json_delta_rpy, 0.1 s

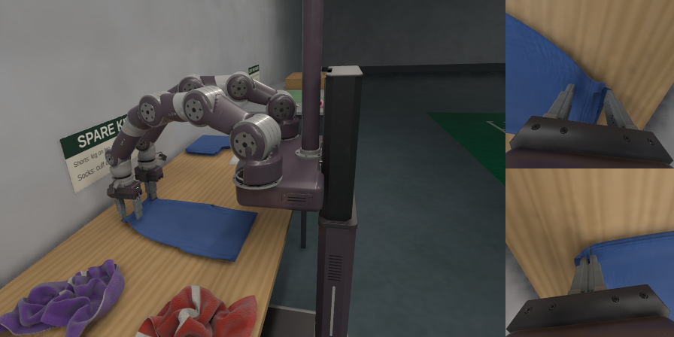R 563 -72 840, 4 1 -100, -100 0 -4, 5. L 568 66 835, 0 -1 -100, 100 0 0, 56. Base. Camera -124 928 1401, 24 -89 -38, -97 -24 -5

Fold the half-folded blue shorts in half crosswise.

{"right": {"grip": 0.00}, "left": {"position": {"x": 0.6, "y": -0.7, "z": -1.0}}}
